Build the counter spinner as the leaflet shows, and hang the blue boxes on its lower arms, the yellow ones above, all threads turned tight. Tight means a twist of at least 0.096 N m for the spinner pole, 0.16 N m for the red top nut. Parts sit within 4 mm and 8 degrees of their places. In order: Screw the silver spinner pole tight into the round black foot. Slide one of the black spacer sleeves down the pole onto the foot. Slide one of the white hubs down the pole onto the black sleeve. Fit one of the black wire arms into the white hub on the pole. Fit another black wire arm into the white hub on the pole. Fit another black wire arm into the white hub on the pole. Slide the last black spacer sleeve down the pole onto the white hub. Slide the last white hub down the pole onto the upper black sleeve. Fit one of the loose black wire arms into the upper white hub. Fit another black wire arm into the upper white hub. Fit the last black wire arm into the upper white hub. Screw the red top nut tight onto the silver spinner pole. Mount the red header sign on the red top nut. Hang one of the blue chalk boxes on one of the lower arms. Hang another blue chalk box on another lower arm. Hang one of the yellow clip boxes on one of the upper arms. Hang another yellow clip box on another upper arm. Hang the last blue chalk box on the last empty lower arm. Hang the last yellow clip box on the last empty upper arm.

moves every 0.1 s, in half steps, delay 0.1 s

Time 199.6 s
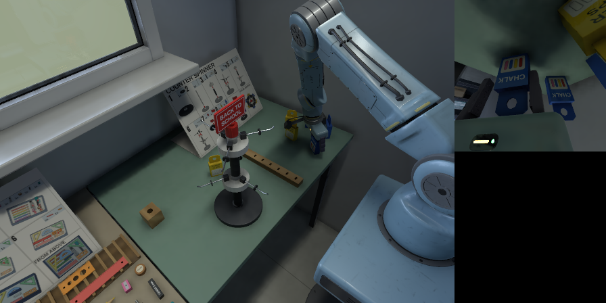C543 R574675443519598503482501598065e548554405

R500500500500500498460
R498500500500500500460
R500500500500500502460
R500500500500500500490
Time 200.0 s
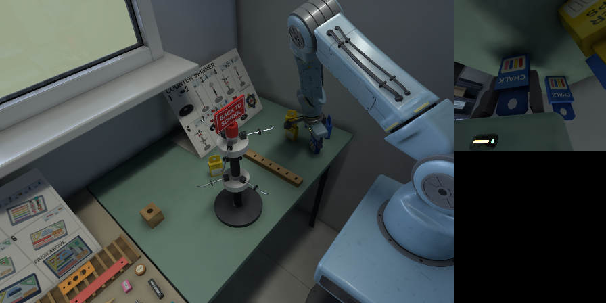C543 R574675444520598503482501598047e547554405

R500498500500500500490
R500490500500500500490
R502480500
R500478500
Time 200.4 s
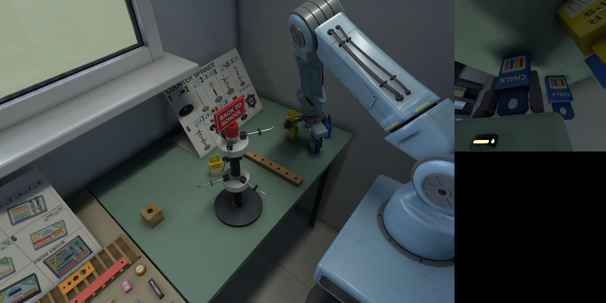C543 R574674444519598503482501598045e548553405

R500480500
R500488500
hold
hold
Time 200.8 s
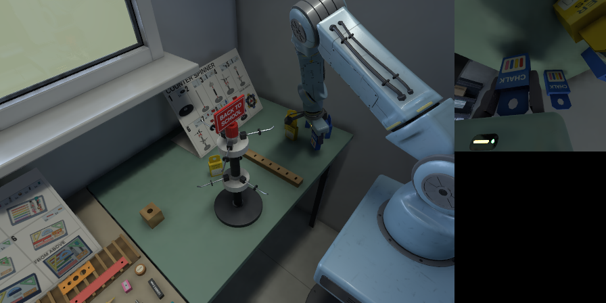C543 R574670444519598503482501598045e548550403

hold
hold
R494476501500496500500
R486448502500490500500
R471424506500486500500
